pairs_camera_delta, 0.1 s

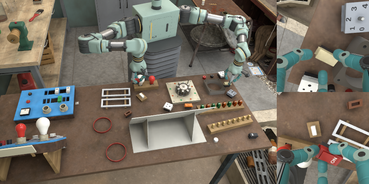R -3 -76 1305, -1 68 73, -100 -5 4, 20, tips 0 -15 145, 18 10 146, -16 9 146. L 635 -80 1510, -1 68 73, -43 66 -62, 42, tips 0 29 147, 25 -14 147, -25 -15 147. Base. Camera 1903, 1 -68 -73

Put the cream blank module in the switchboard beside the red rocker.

R: position x=+0 y=+0 z=+0 grip=-15 thumb thumb_x=+0 thumb_y=+8 thumb_z=-3 index index_x=-14 index_y=-6 index_z=-7 middle middle_x=+16 middle_y=-5 middle_z=-7 | L: position x=-2 y=+10 z=+13 rotation rx=+0.1 ry=+0.3 rz=+0.4 thumb thumb_x=+0 thumb_y=+0 thumb_z=+0 index index_x=+0 index_y=+0 index_z=+0 middle middle_x=+0 middle_y=+0 middle_z=+0 | base forward=+0 left=+0 turn_left=+0.0
